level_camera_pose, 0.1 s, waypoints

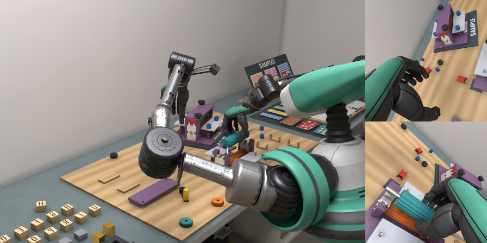R 189 614 1428, 1 100 1, -79 0 62, 27, tips 16 25 124, 21 68 125, 4 68 125, -13 67 121, -27 64 109. L 2 517 1374, 1 100 0, 19 0 -98, 60, tips 15 -10 124, 21 -84 126, 4 -85 125, -13 -84 121, -28 -86 109. Base. Camera 1566, 1 37 93, 100 -2 0
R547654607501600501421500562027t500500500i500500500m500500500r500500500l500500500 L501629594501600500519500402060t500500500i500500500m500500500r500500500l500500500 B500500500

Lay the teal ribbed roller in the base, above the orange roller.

R547656607501600501421500562013t499527491i500484495m500491497r501497499 L501630594501600500519500402059r500501500
